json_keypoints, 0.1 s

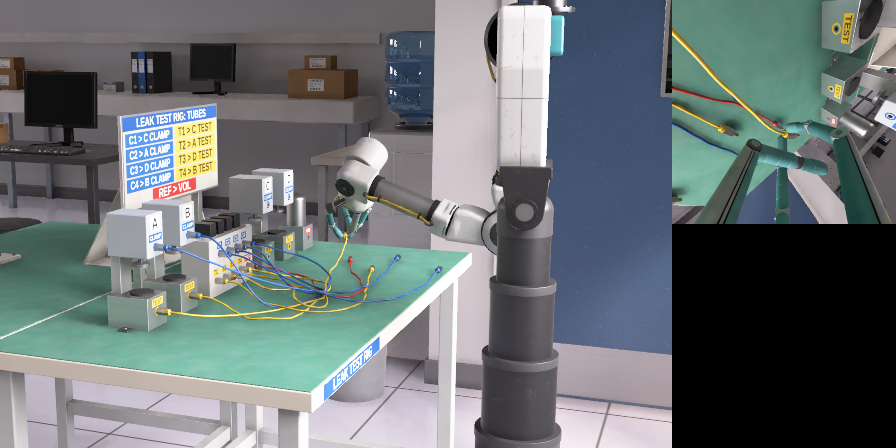R 435 -518 83, 28 -63 -73, 31 -66 69, 37, tips 0 53 154, 10 4 199, -11 3 199. Base. Camera -22 1854 562, 20 -96 -18, -98 -20 0
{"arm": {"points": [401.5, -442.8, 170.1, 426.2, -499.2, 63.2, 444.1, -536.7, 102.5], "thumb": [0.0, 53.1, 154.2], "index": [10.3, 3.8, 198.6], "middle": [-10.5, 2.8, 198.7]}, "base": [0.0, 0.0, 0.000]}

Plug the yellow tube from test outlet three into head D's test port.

{"arm": {"points": [403.9, -469.6, 170.5, 444.4, -523.3, 68.9, 463.0, -547.5, 97.8], "thumb": [0.0, 53.1, 154.1], "index": [3.9, 2.1, 196.7], "middle": [-3.7, 2.0, 196.7]}}
